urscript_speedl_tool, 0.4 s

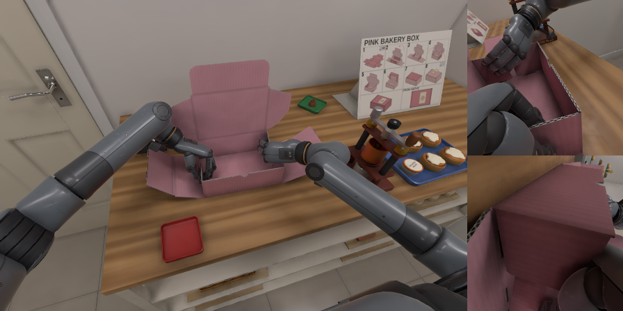R 114 510 508, -16 48 86, -98 0 -18, 0, tips 9 39 122, 24 53 124, 6 52 125, -13 52 121. L -89 521 391, 12 91 -39, -96 1 -28, 0, tips 16 -38 123, 24 -50 124, 6 -53 125, -13 -56 122. Base. Head -17 47. Camera 1420, 0 73 68, 100 0 0

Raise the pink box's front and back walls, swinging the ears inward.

speedl(in_tool([0.006, -0.008, -0.014, 0.07, 0.06, 0.05]), a=5) # right
rq_move(255) # right
set_thumb([0.000, 0.000, 0.000]) # right
set_index([0.000, 0.000, 0.000]) # right
set_middle([0.000, 0.000, 0.000]) # right
set_ring([0.000, 0.000, 0.000]) # right
speedl(in_tool([0.000, 0.000, 0.000, 0.00, 0.00, 0.00]), a=5) # left
rq_move(255) # left
set_thumb([0.002, 0.000, 0.000]) # left
set_index([0.000, 0.000, 0.000]) # left
set_middle([0.000, 0.000, 0.000]) # left
set_ring([0.000, 0.000, 0.000]) # left
set_base([0.000, 0.000, 0.005])
set_head([0.00, 0.00])
